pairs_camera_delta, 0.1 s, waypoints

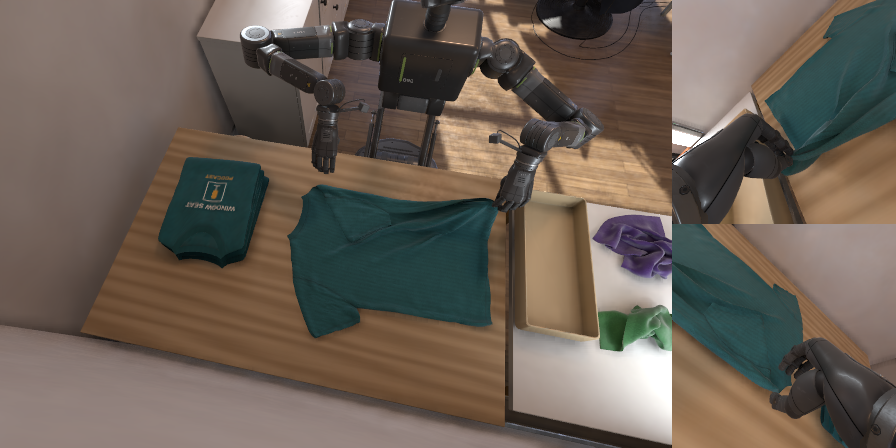R -15 -196 1112, 1 41 91, -13 91 -40, 36, tips 15 21 124, 21 72 125, 4 73 125, -12 73 122, -28 75 109. L 483 -64 1030, 2 37 93, 29 -89 35, 0, tips 14 -42 124, 21 -55 127, 4 -54 126, -13 -47 121, -28 -49 109. Base. Camera 1070, -1 -40 -92

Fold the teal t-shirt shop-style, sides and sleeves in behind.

R: position x=-1 y=+3 z=+3 rotation rx=-0.1 ry=+0.0 rz=+0.0 grip=+1 thumb thumb_x=+0 thumb_y=+1 thumb_z=+0 index index_x=+0 index_y=+0 index_z=+0 middle middle_x=+0 middle_y=+1 middle_z=+0 ring ring_x=+0 ring_y=-1 ring_z=+0 little little_x=+0 little_y=-1 little_z=+1 | L: position x=+0 y=+0 z=+0 rotation rx=-0.2 ry=+0.0 rz=-0.1 grip=+1 thumb thumb_x=+6 thumb_y=-36 thumb_z=-20 index index_x=-2 index_y=+23 index_z=-11 middle middle_x=+1 middle_y=+11 middle_z=-6 ring ring_x=+0 ring_y=+0 ring_z=+0 | base forward=+0 left=+0 turn_left=+0.0
